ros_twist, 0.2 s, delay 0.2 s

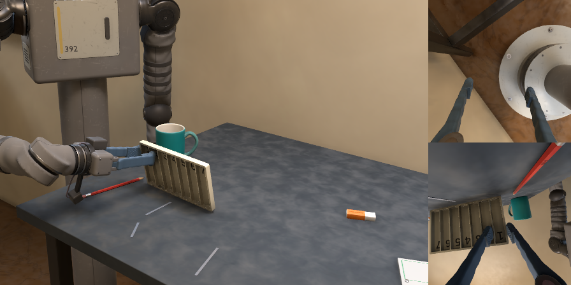R 510 5 941, -29 93 -21, -96 -29 2, 33. L 63 254 284, 12 0 -99, -32 -95 -4, 124. Camera 1563 -380 1393, -82 45 -35, 47 88 3

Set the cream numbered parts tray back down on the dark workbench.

right_twist: {linear: {x: -0.007, y: 0.020, z: 0.011}, angular: {x: -0.18, y: -0.10, z: 0.00}}
right_gripper: {position: 0.021}
left_twist: {linear: {x: 0.000, y: 0.000, z: 0.000}, angular: {x: 0.00, y: 0.00, z: 0.00}}
left_gripper: {position: 0.124}
